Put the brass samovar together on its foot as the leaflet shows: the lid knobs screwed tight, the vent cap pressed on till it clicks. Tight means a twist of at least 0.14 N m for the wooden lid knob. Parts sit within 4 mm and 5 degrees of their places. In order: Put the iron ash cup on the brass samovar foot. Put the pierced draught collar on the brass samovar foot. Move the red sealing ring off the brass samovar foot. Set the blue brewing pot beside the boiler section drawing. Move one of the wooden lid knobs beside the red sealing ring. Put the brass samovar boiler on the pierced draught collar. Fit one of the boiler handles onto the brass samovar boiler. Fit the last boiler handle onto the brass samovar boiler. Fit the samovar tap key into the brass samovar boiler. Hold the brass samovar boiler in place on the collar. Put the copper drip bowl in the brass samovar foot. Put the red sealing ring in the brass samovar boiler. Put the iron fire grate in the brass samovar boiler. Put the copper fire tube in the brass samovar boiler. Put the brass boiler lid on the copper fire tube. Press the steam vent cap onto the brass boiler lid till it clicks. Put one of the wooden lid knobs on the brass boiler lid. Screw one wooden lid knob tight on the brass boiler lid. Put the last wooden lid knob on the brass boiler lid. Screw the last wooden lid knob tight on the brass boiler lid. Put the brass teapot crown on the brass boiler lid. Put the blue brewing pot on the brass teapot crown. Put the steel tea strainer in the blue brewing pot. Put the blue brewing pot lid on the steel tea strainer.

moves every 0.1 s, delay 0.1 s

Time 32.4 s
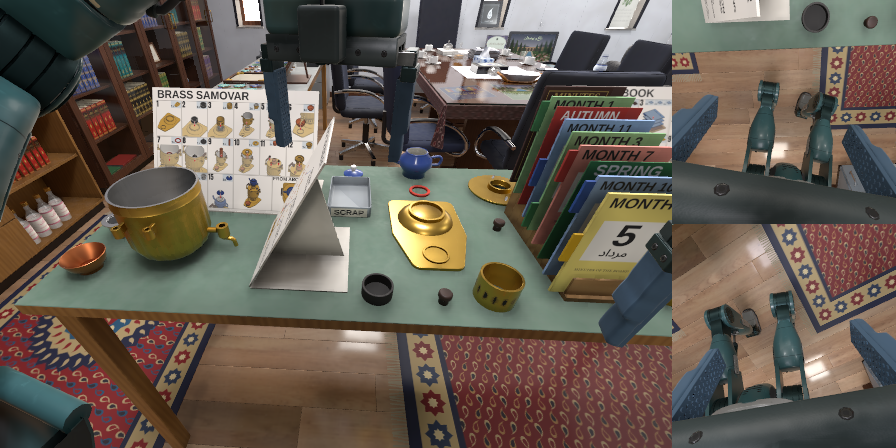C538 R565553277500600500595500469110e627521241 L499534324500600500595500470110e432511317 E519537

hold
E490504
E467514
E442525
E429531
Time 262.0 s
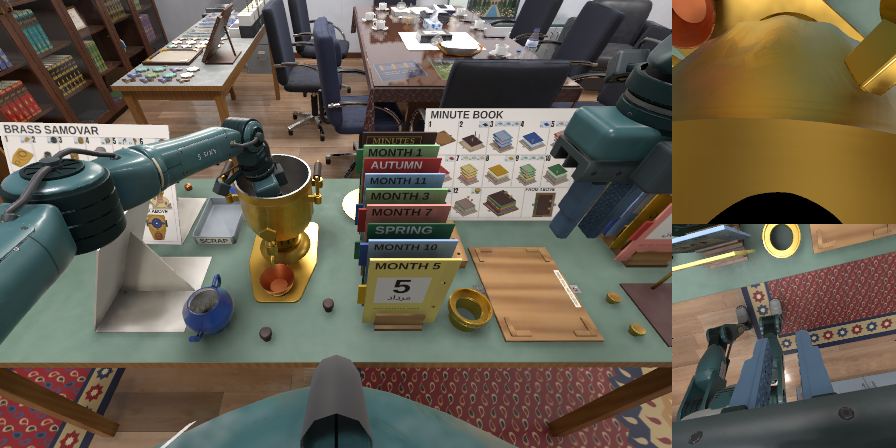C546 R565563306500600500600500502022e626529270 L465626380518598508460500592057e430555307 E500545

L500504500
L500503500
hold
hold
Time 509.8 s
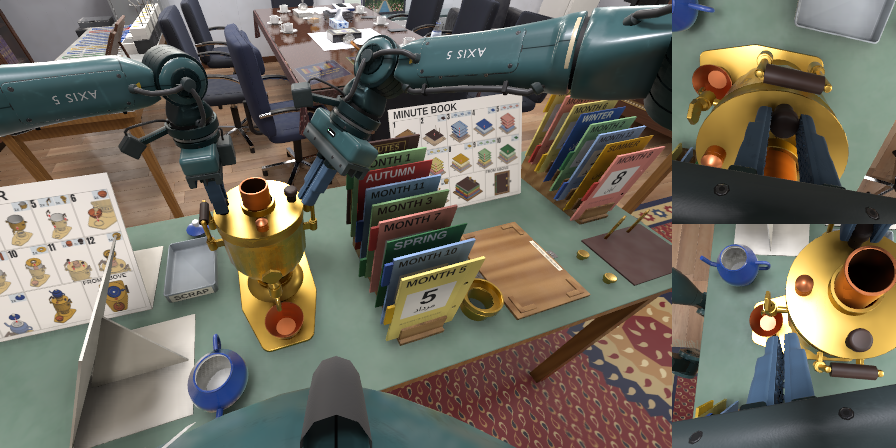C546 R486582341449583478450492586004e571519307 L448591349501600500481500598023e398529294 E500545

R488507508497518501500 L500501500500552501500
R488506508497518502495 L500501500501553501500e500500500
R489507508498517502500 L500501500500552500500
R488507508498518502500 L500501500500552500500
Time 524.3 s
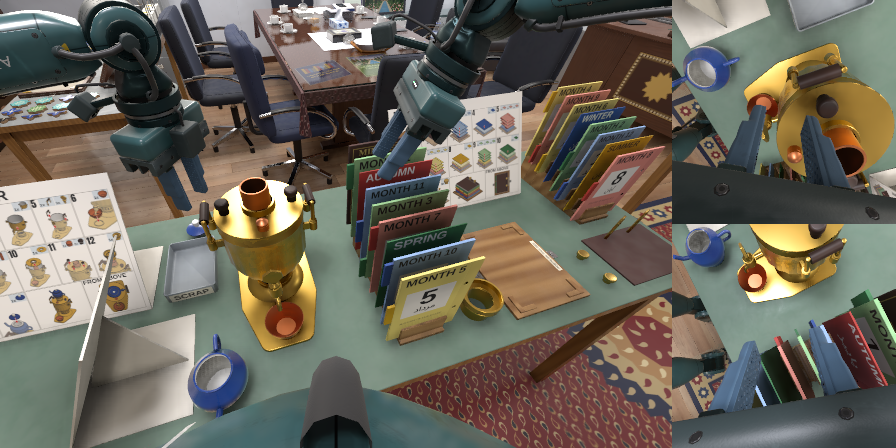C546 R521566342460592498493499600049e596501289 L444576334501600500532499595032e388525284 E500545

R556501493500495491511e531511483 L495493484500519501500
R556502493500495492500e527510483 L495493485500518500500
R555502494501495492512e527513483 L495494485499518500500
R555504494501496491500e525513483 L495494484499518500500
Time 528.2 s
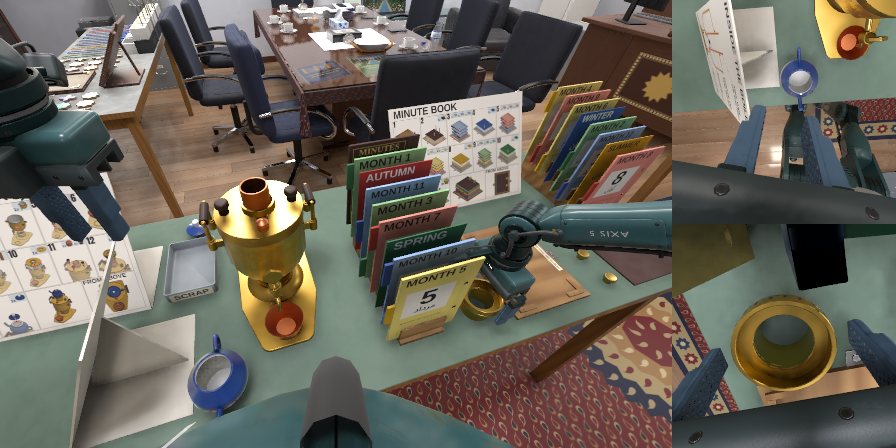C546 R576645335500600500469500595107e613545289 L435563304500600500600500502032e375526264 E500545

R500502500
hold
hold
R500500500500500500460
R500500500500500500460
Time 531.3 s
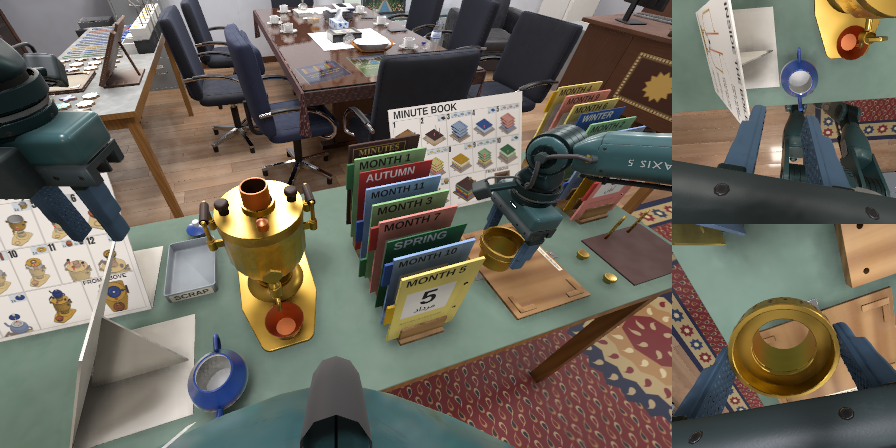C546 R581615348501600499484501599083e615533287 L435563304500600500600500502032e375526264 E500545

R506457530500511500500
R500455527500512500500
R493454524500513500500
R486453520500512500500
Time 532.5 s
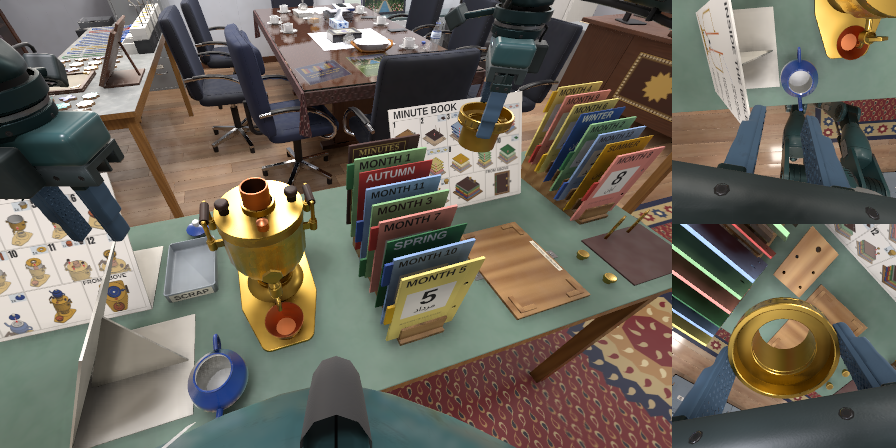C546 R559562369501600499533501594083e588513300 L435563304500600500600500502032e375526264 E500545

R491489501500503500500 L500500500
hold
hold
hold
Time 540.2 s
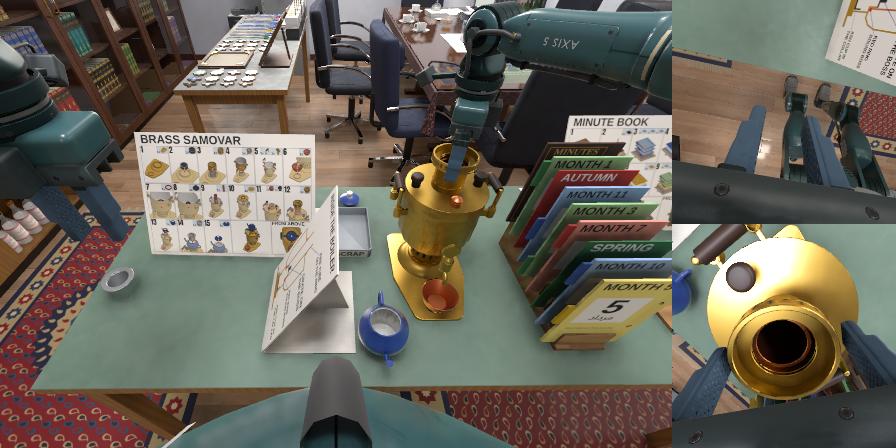C546 R554584370502600499536500593096e586522304 L435563304500600500600500502032e375526264 E500545

R499475496500497500500
R499469491500493501504
R499473485500487502500
R500482480500483502500
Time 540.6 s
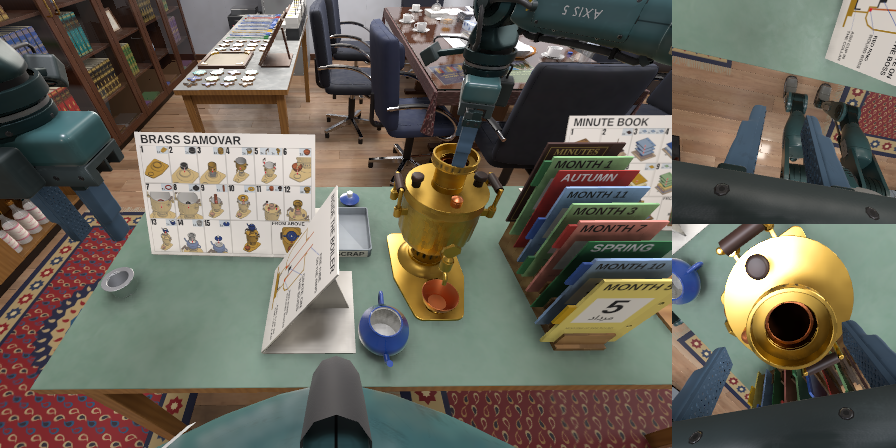C546 R554573368501600500529500596100e588518302 L435563304500600500600500502032e375526264 E500545

R499489479499482502500
R499490478499481502500
R499491478499481502500
R499491478500482502500
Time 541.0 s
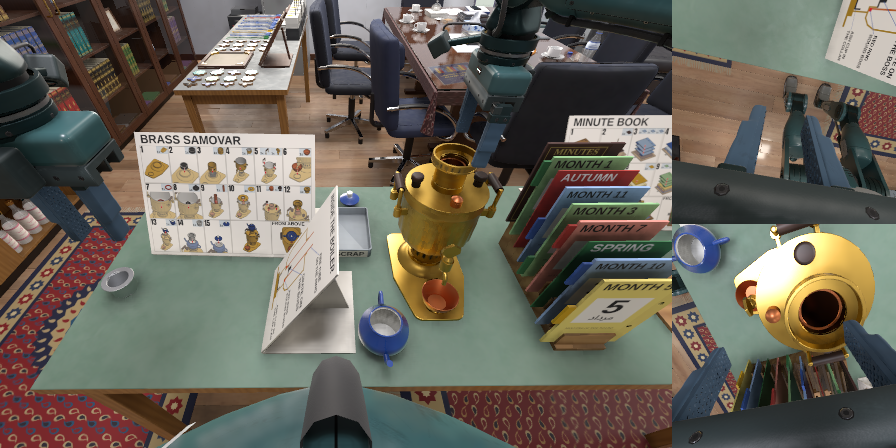C546 R554568359498600499502501600100e595515297 L435563304500600500600500502032e375526264 E500545

R499491478499482502500
R499492478499481502500
R498494479499481502500e512497489
R497495480499481502504e510498491
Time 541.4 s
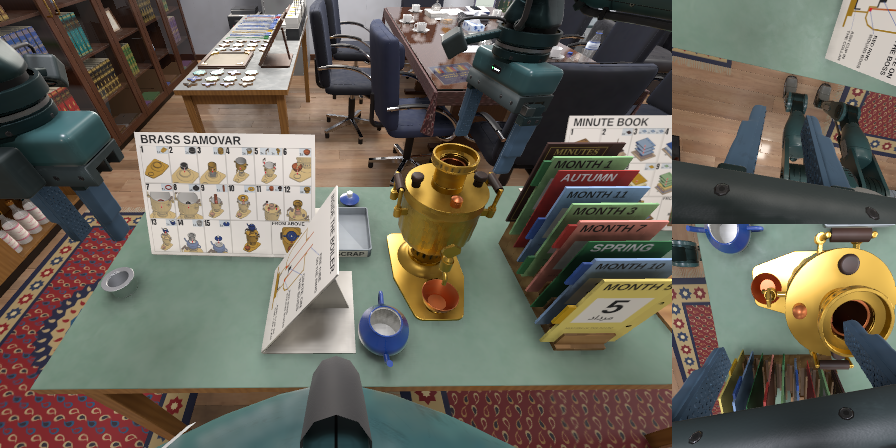C546 R554565349496600497474501597100e602514293 L435563304500600500600500502032e375526264 E500545

R496497480499481502500e509499492
R496500481499482502500
R495504482499482502500
R494506483498481502500
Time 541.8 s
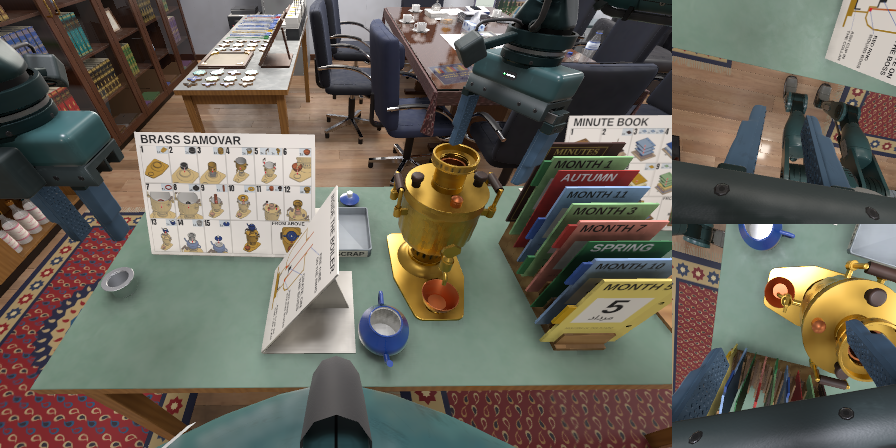C546 R552564340493600495446501584104e607514289 L435563304500600500600500502032e375526264 E500545

R492510485498481502500
R491513486498482501500
R490518488498482501500
R488522490498481501500
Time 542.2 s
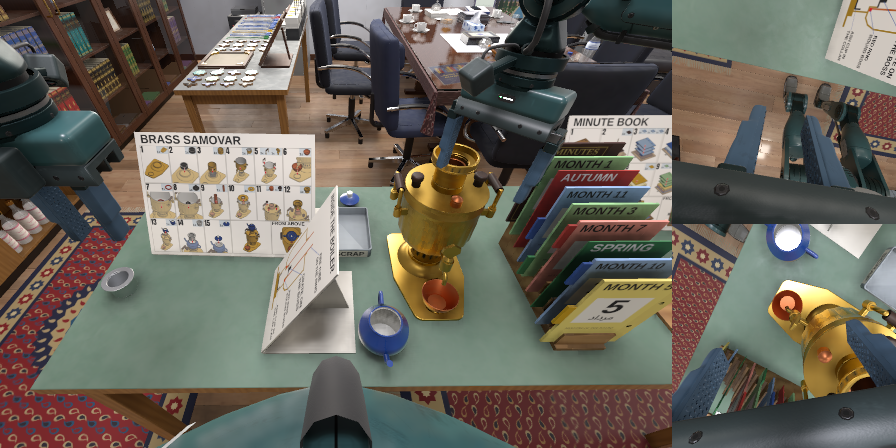C546 R548570334494599490424502566104e607517289 L435563304500600500600500502032e375526264 E500545

R486527492498481501500
R485531493498482501505
R485533493498482501500
R485534494498482500500
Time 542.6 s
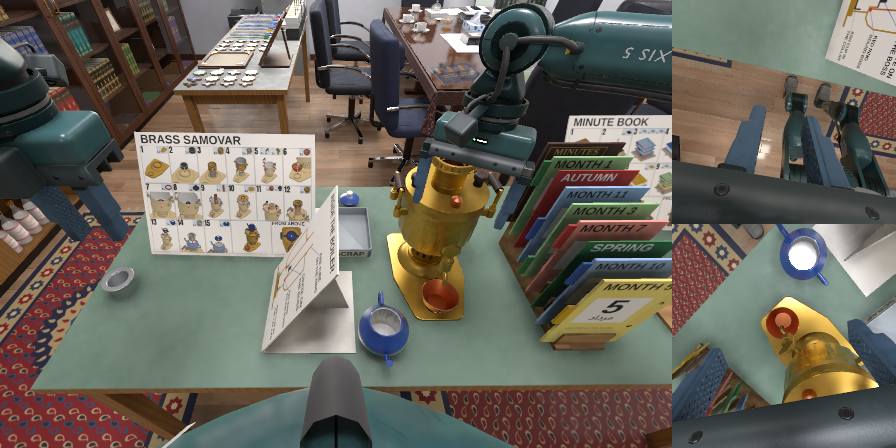C546 R543580331495599486411502545109e605521292 L435563304500600500600500502032e375526264 E500545

R484534494498482500500
R484534494498482501500e486513513
R484534494498481501500e484512513
R484534494498481501500
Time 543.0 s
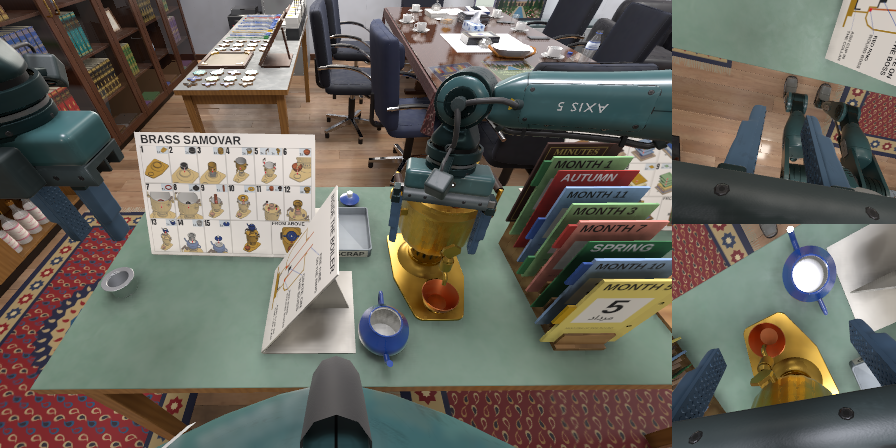C546 R536595328499598482402502519109e600527298 L435563304500600500600500502032e375526264 E500545

R484534494498482500500
R484534494498482500500
R484534494498481501500
R485534494498481501500
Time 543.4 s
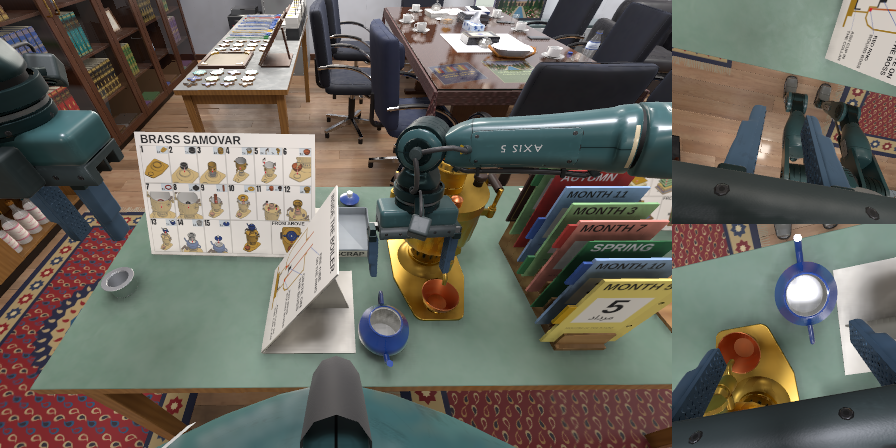C546 R529610325504598479400502491109e592534303 L435563304500600500600500502032e375526264 E500545

R485534495498482501500
R485532495498483501500
R488525496499487500500
R493517497499491500500
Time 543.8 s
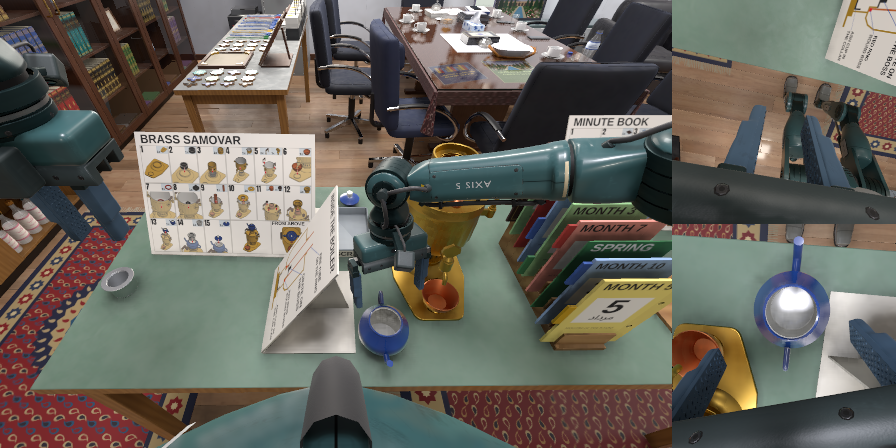C546 R523623322509597477406500466109e584542307 L435563304500600500600500502032e375526264 E500545

R497508498500495500500
hold
hold
hold
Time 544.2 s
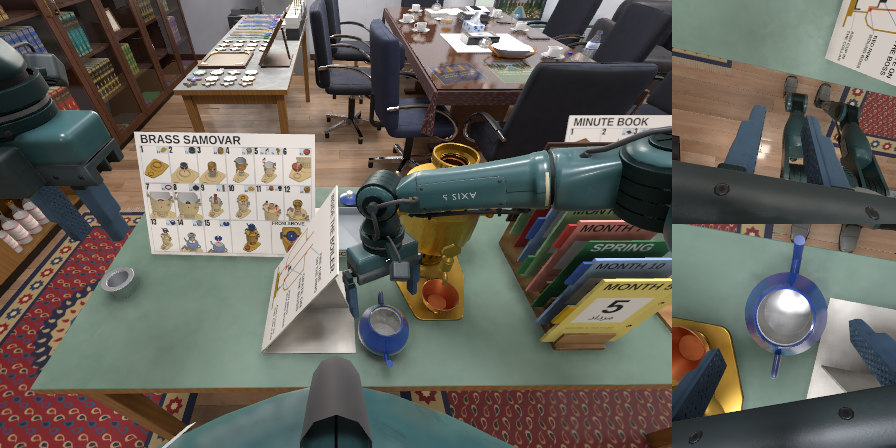C546 R522627322510597478409500459109e580545308 L435563304500600500600500502032e375526264 E500545

R500504500
R500509498
R500517495
R500522494
R502525494
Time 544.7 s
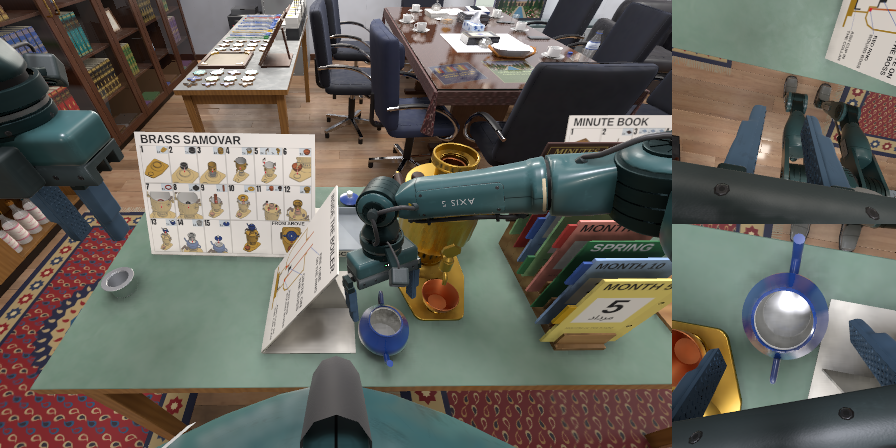C546 R522630321510597478408500460109e580547308 L435563304500600500600500502032e375526264 E500545

R502525495
R502523495
R502520495
R502516496
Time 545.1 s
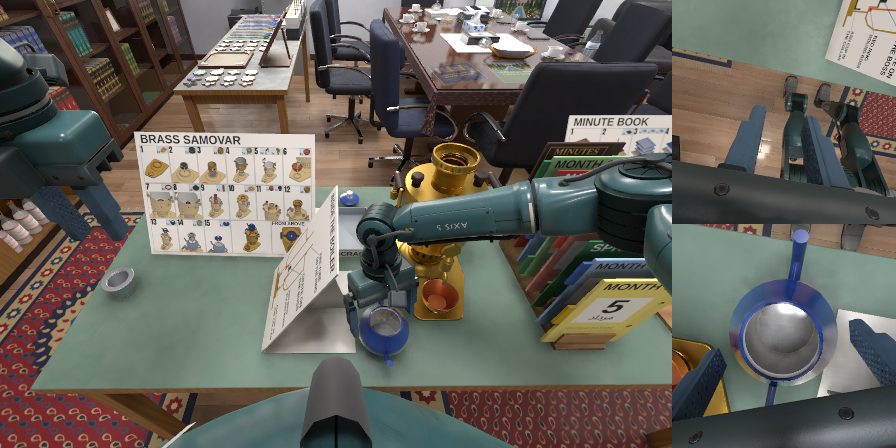C546 R522641318510597477408500460109e579553308 L435563304500600500600500502032e375526264 E500545

R501511498
R500505499
hold
hold
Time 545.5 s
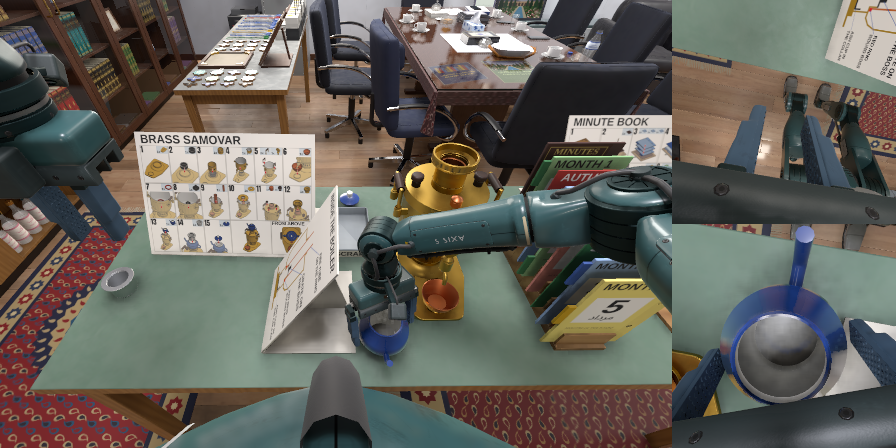C546 R523646317510597477408500460109e579555307 L435563304500600500600500502032e375526264 E500545

R500500500500501500460
R500500500500501500460
R500500500500500500460
R500500500500500500490
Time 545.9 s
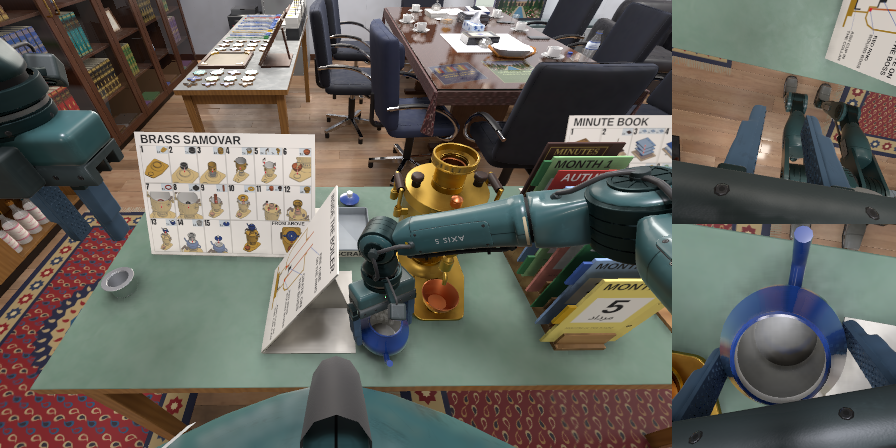C546 R523646317510597477408500460098e579555307 L435563304500600500600500502032e375526264 E500545

R500498500500500500490
R500494500500500500490
R500487501e503488501
R500479501
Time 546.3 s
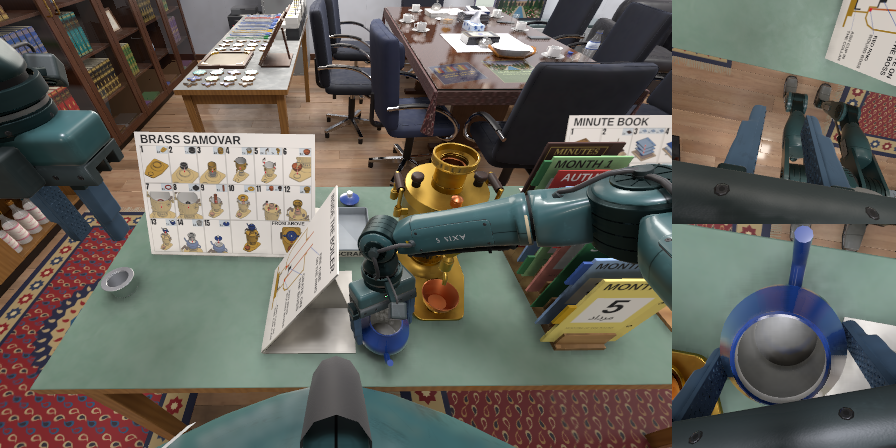C546 R523643317510597478408500460098e579553307 L435563304500600500600500502032e375526264 E500545

R499474501
R499473501
R499477501
R500484500
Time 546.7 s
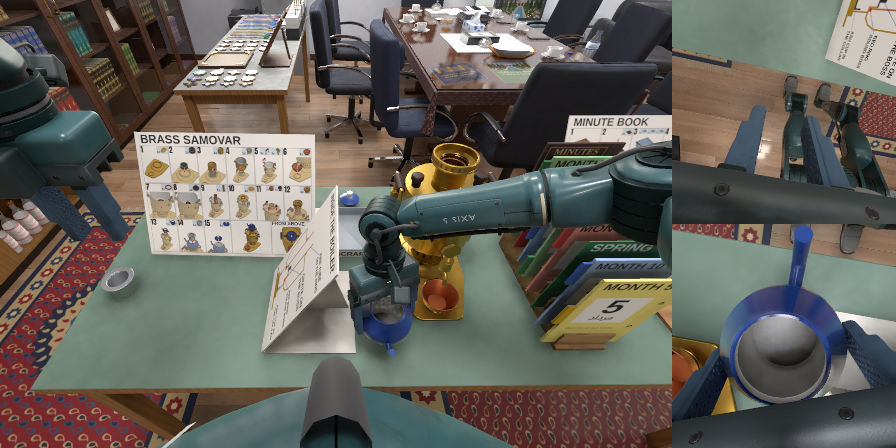C546 R523634317510597478408500460098e581549308 L435563304500600500600500502032e375526264 E500545

R500491500
R500496500
hold
hold
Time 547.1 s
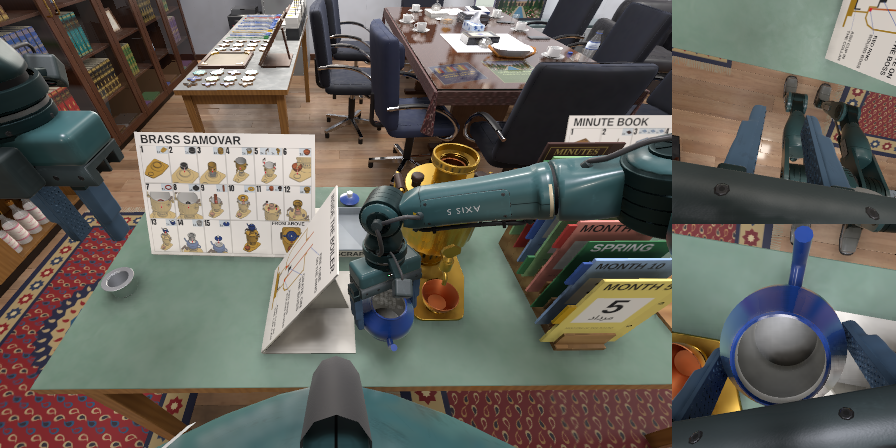C546 R523631317510597477408500460098e582546308 L435563304500600500600500502032e375526264 E500545

R501494502500502500500
R503486505500505500500
R506474510500510501500
R508464513500514501500
R510456516500516500500
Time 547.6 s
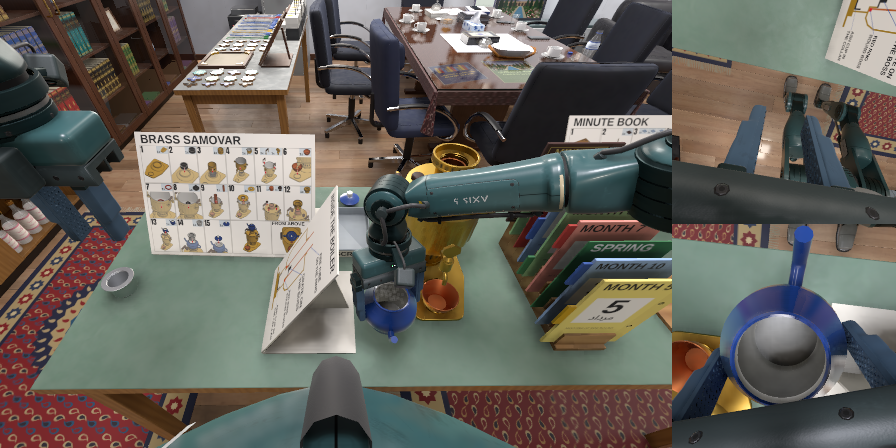C546 R524625320508597477405500468098e584543307 L435563304500600500600500502032e375526264 E500545

R511452517499518500500
R511451518499518500500
R511451518500518500500
R511451518500518500500
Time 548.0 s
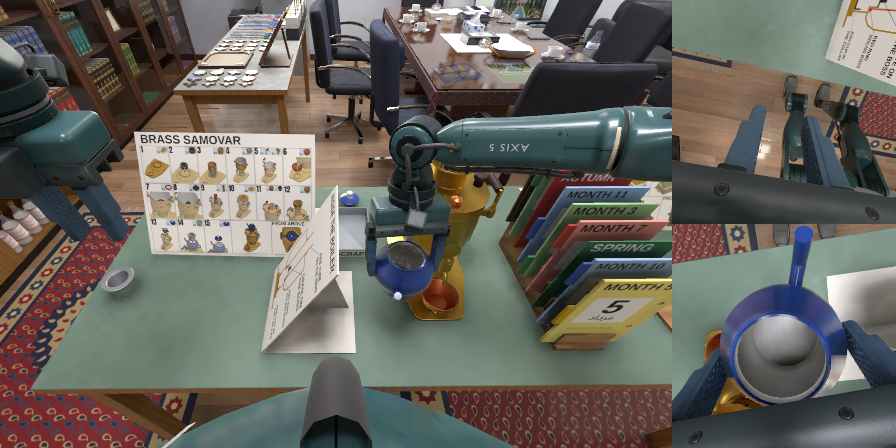C546 R529606327501597475400500493098e591534304 L435563304500600500600500502032e375526264 E500545

R512451518500519500500e506475493
R511451519500519500500
R511453519500518500500
R512458518500518500500
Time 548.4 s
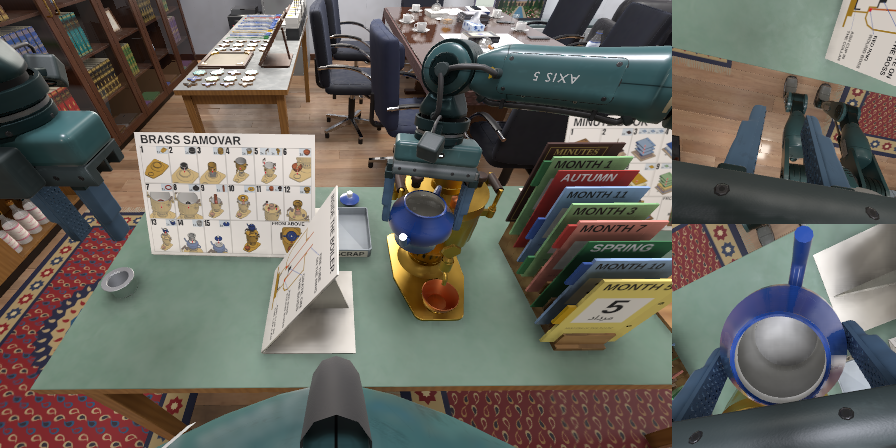C546 R534582336494597476403500524098e594523301 L435563304500600500600500502032e375526264 E500545

R512465519500518500500
R513473521500518500500
R513479522500518500500
R514485523500518500500
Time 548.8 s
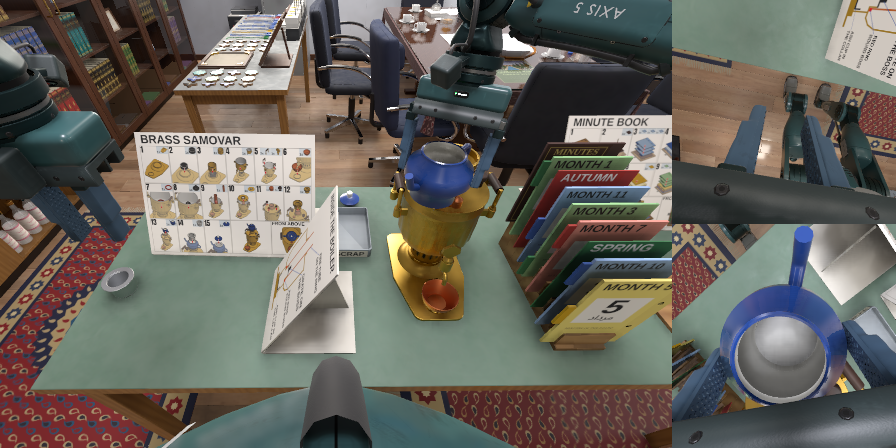C546 R538570344489597478411500546098e594519300 L435563304500600500600500502032e375526264 E500545

R515490523500518500500
R515494524500518500500
R515497525500518500500
R516499526501518500500
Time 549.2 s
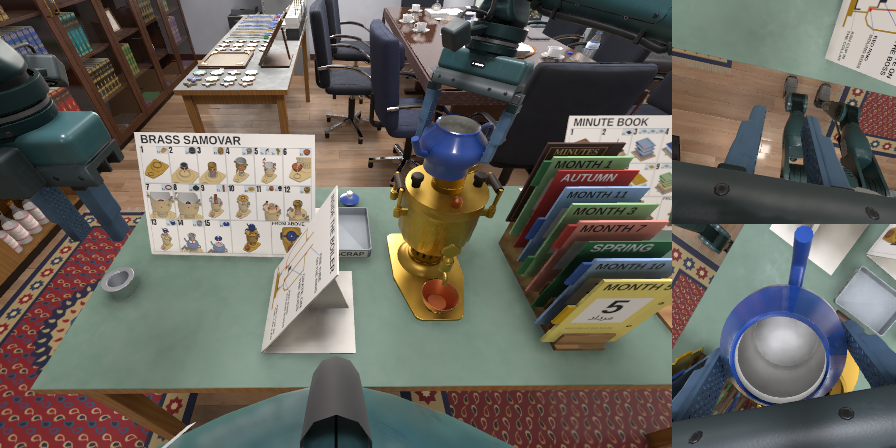C546 R545565356482597482429500571098e591519301 L435563304500600500600500502032e375526264 E500545

R516499525501519500500
R516499525500519500500
R515501523500517500500
R510506516500511499500
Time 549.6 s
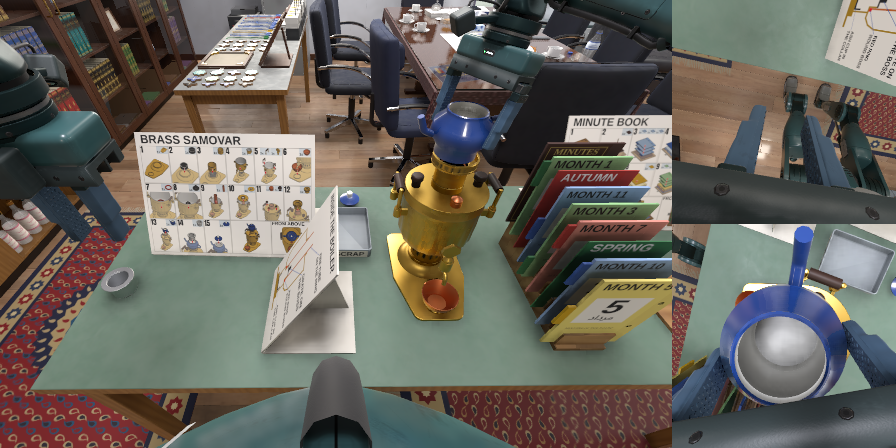C546 R552565367478597487451500587098e587520303 L435563304500600500600500502032e375526264 E500545

R505509508500506499500
R501506502
R500502500
hold
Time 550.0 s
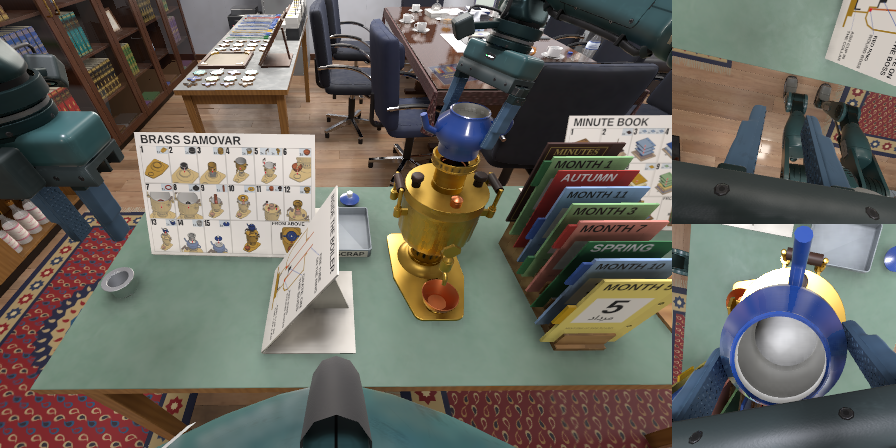C546 R554568370478597489459501591098e586522304 L435563304500600500600500502032e375526264 E500545

hold
R500500501
R501501501
R501501502
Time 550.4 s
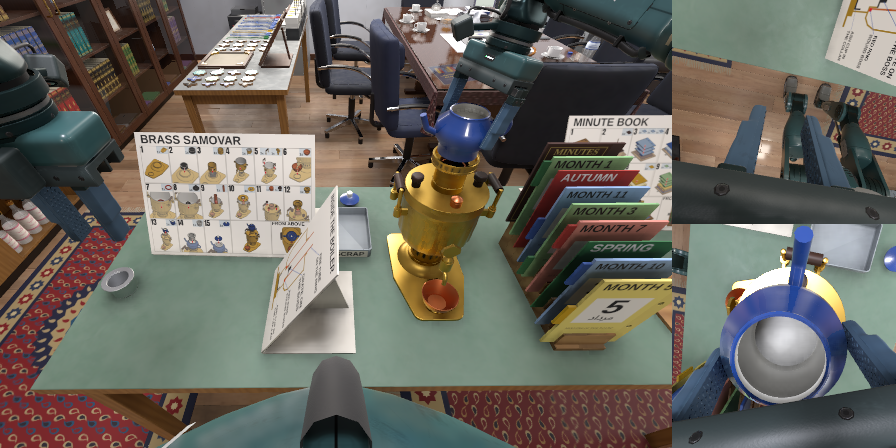C546 R554568370478597489459501591098e586522304 L435563304500600500600500502032e375526264 E500545

R502501502
R501502501
R500503500501501500500
R500503500
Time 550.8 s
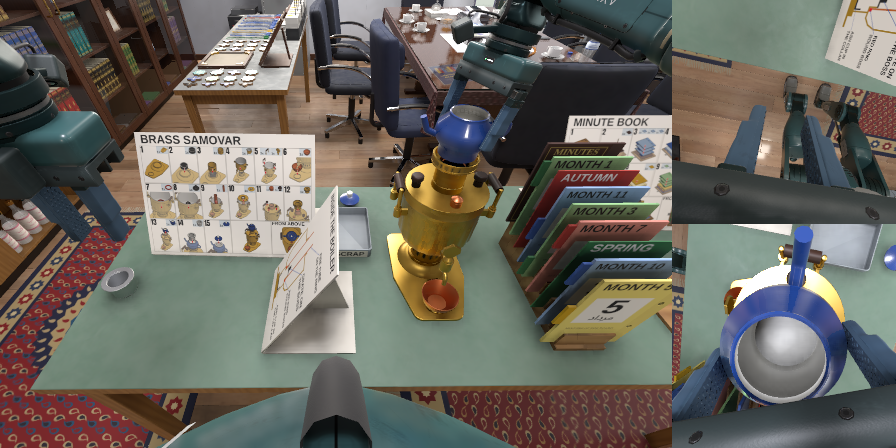C546 R554569371478597489459501591098e585522304 L435563304500600500600500502032e375526264 E500545

R500503500
R500504499
R500503499
R500501500
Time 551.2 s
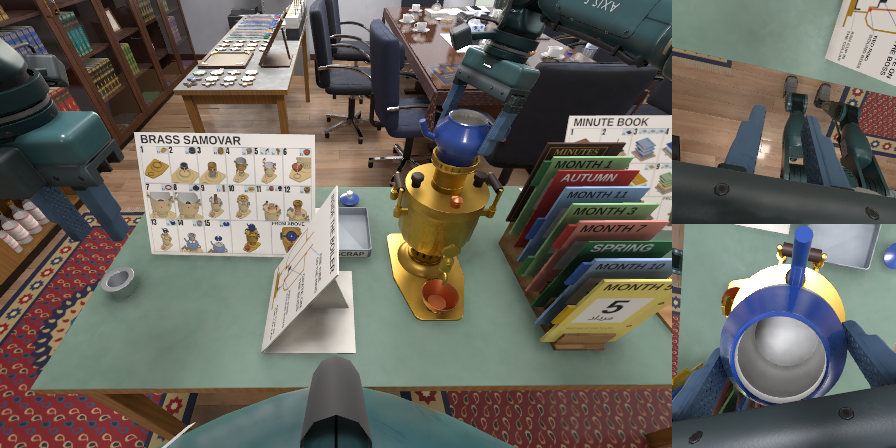C546 R554571371478597490459500591098e587523304 L435563304500600500600500502032e375526264 E500545

R500500500
hold
hold
R500501500
R500503500
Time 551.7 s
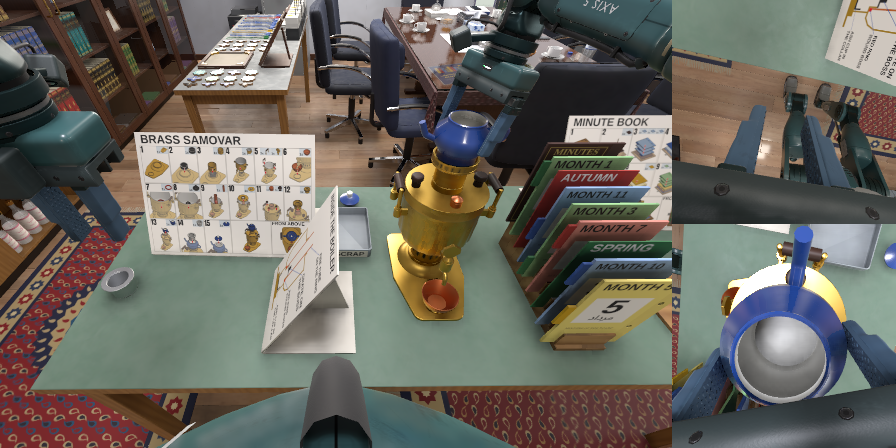C546 R554572371478597490459500591098e587523304 L435563304500600500600500502032e375526264 E500545

R500504500
R500503500
hold
hold
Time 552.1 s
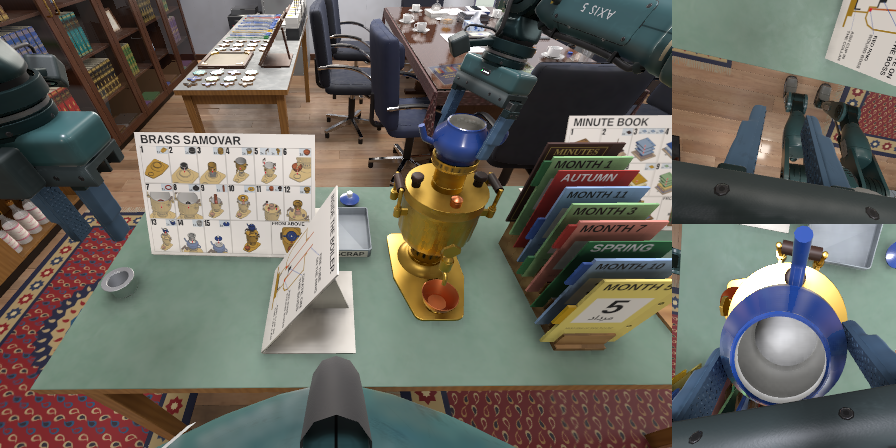C546 R554573371478597490459500591098e587524304 L435563304500600500600500502032e375526264 E500545

R500501500
R500502500
hold
hold
R499503500500500500514
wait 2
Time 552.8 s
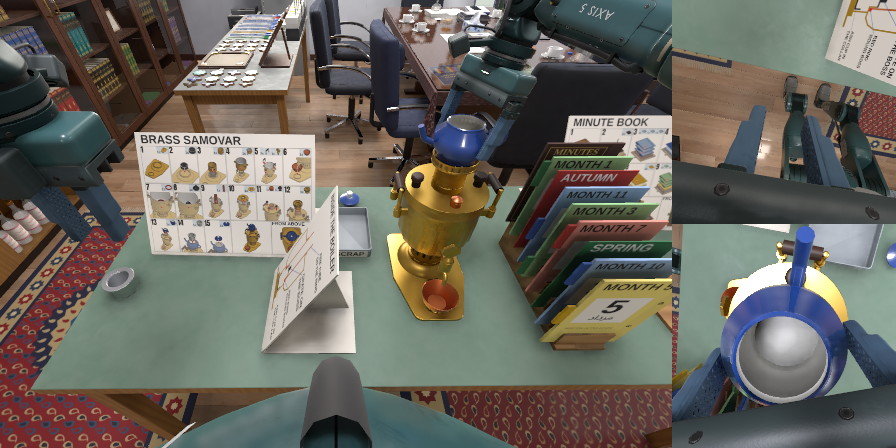C546 R554574371478597490459500591108e586524304 L435563304500600500600500502032e375526264 E500545

hold
hold
hold
R500493500 L496505503500499500505
R500485500 L491511507501497500508
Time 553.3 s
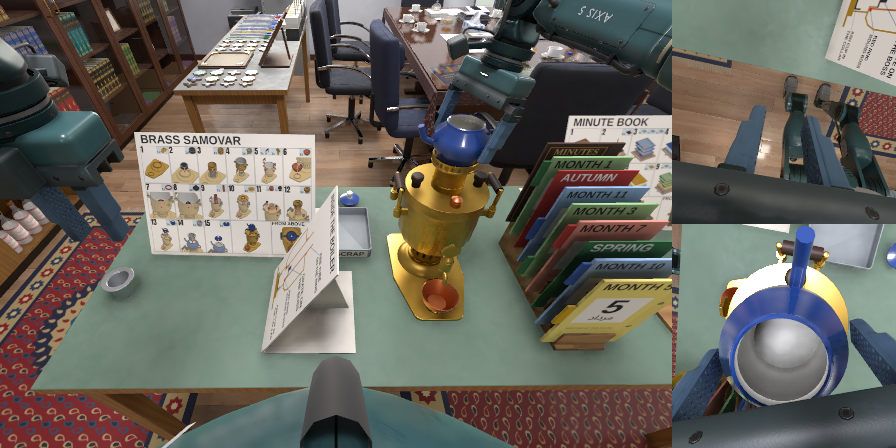C546 R554574371478597490459500591110e587524304 L435563304500600500600500502032e375526264 E500545

R500474499500499500500 L483520512502493501500
R500467498500497500500 L477528517502490501507
R500469495501491500500 L472534520503488501500
R501478491501486500500 L469537523503488501507
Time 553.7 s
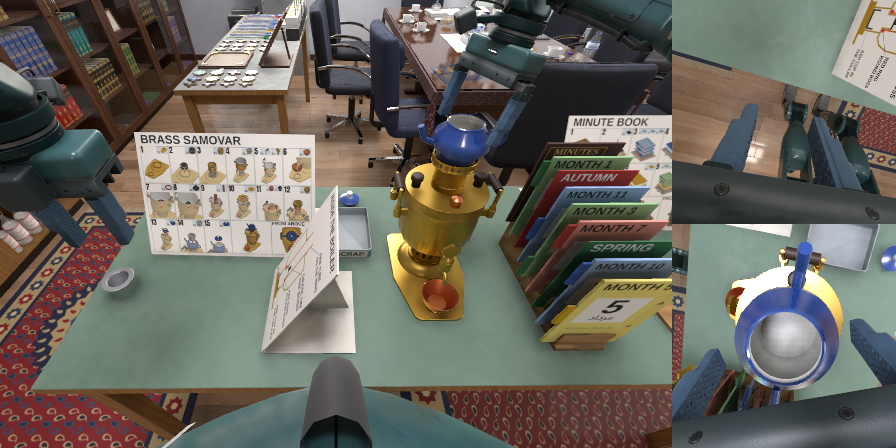C546 R554564371478597490457500591110e584520304 L429571309499600502599501511047e373530261 E500545

R502488490501482500500 L468538523503488502500
R503495490501481500500 L468538523504487502507
R502499489501481500500 L468538524504487501500
R502500489501481500500 L468538524504487501507
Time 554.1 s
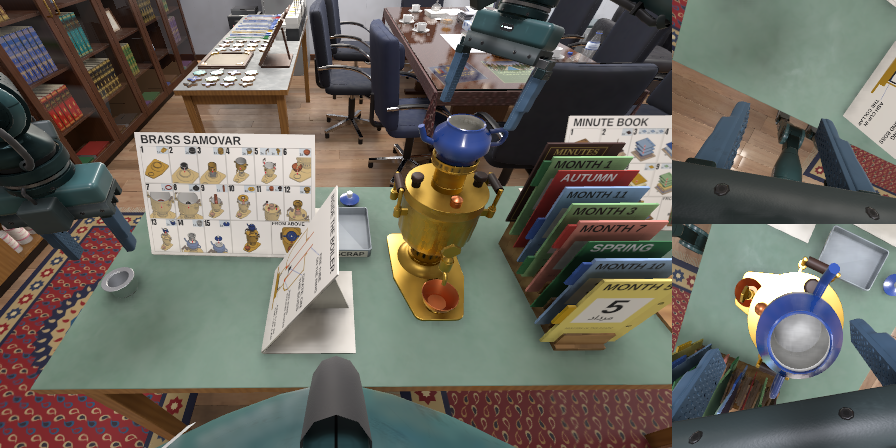C546 R555558367481597486437499578110e585517303 L415587318496600506596502529062e370536257 E500545

R502501490501481500500 L469539523504487502500
R502501490501482500500 L469538523504487502507e503506505
R502501490501482500500 L468538524503487501500e503505508
R502501490501481499500 L468538524504487501507e504506511
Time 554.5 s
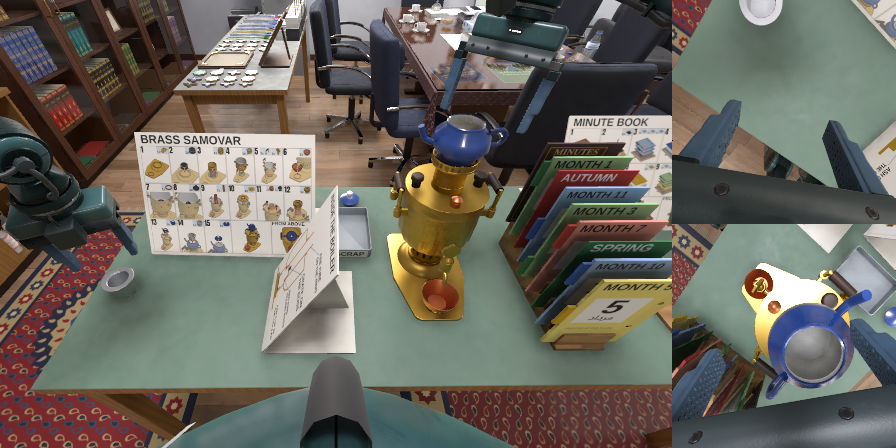C546 R556558362485597483418497557110e588517301 L401604328493599509588502547076e371540257 E500545

R503501490501481499500 L469538523504488502500
R503501490502481500500e508496495 L469537524504488502505
R502501490502481500500 L471535522503488501500
R502501490501482500500 L475531520503489501500
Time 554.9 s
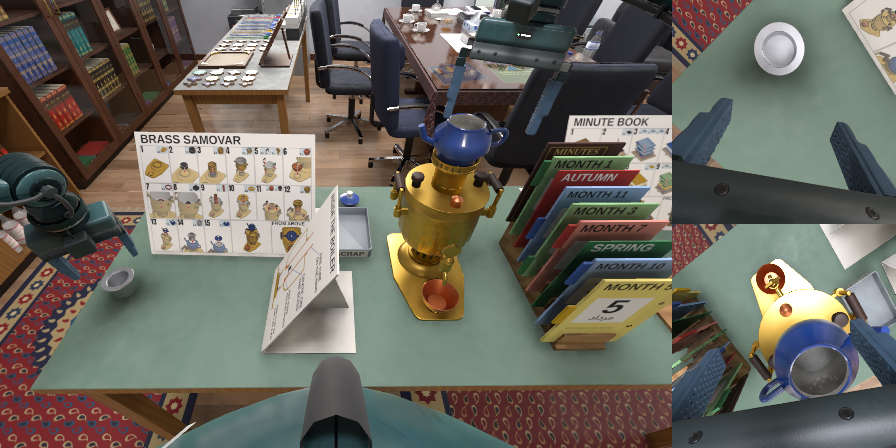C546 R557558358491598482405497532110e592516300 L387620337488599512578502563088e373543263 E500545

R502501490501482500500 L482523515503492501500
R502501490501481500500 L489514510502495501500
R503501490501481500500 L495506505
R503501490501481500500 L499501502501499500505
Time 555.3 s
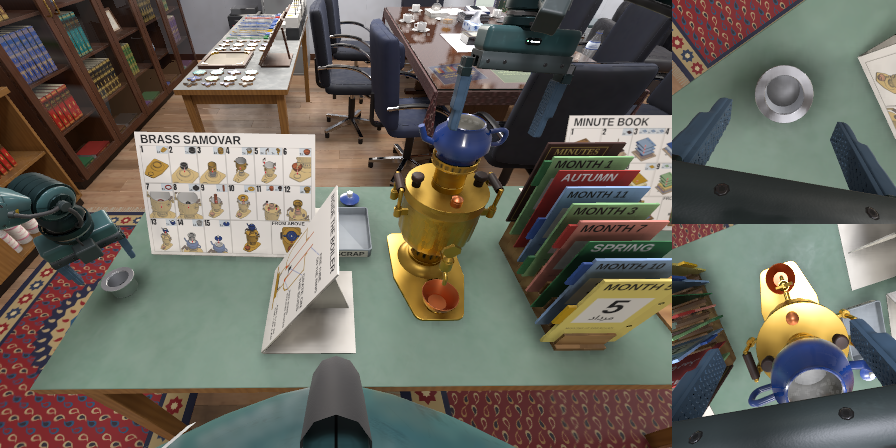C546 R558559353496598482400496500110e596516297 L378631344485598513569501572088e376547269 E500545

R502501490501481500500
R502500490501481500500
R502500491501482500500 L500500501500500500497
R502501491501482500500
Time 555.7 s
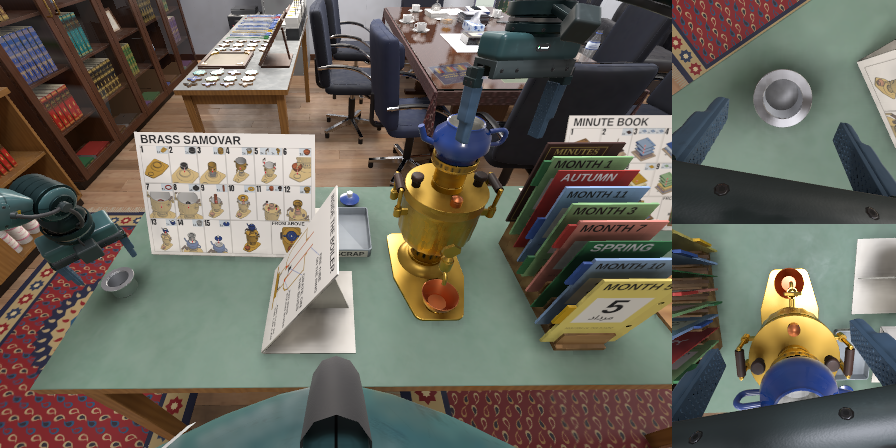C546 R559559349501599483403496476110e598516296 L378631344485598514569500572093e376547269 E500545

R502501491501481500500
R502501491501481500500
R502501491501482500500
R502501490501482500500
